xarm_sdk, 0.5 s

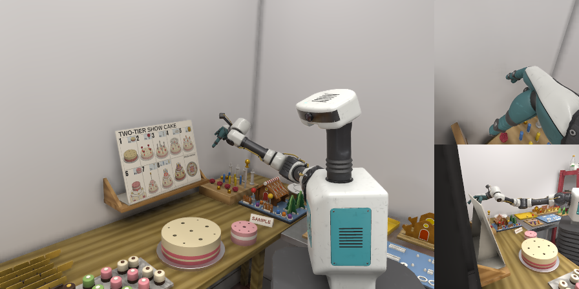R 478 -804 298, 65 -22 -73, 0 -96 29, 96, tips 15 -12 123, 24 105 124, 6 106 125, -10 40 66, -21 39 60. Base. Camera 234 828 691, 14 -96 -25, -99 -15 4
arm.set_servo_cartesian([477.8, -803.9, 298.2, 158.3, -38.6, 14.0])
arm.set_gripper_position(850)
arm.move_thumb(15.1, -12.3, 123.0)
arm.move_index(24.0, 105.3, 124.5)
arm.move_middle(6.2, 106.2, 125.3)
arm.move_ring(-10.1, 40.4, 66.4)
arm.move_little(-21.3, 38.6, 59.9)
base.move(0.0, 0.0, 0.0)

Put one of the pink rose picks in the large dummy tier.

arm.set_servo_cartesian([442.4, -831.5, 217.6, 164.1, -17.3, 14.2])
arm.move_thumb(14.9, -12.0, 123.1)
arm.move_index(23.1, 105.6, 124.2)
arm.move_middle(6.1, 106.3, 125.3)
arm.move_ring(-10.2, 40.6, 66.4)
arm.move_little(-20.7, 38.6, 60.5)
base.move(0.1, 0.1, 0.0)
